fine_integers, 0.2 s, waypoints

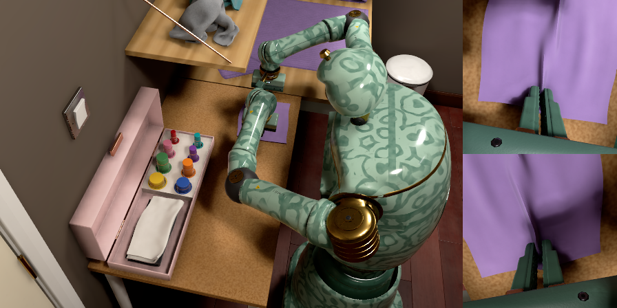R 395 -403 16, 1 7 -100, 100 1 1, 9. L 390 -249 18, 2 -32 -95, -100 -1 -2, 5. Base. Camera 275 775 1113, 13 -63 -76, -98 -22 2
39504,-40278,1611,-21711,-22044,-897,851,39016,-24909,1794,20638,-20392,3584,484,0,0,0

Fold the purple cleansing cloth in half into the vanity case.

39546,-40302,1324,-21692,-22033,-901,718,39057,-24933,1444,20647,-20399,3548,615,-18,0,0
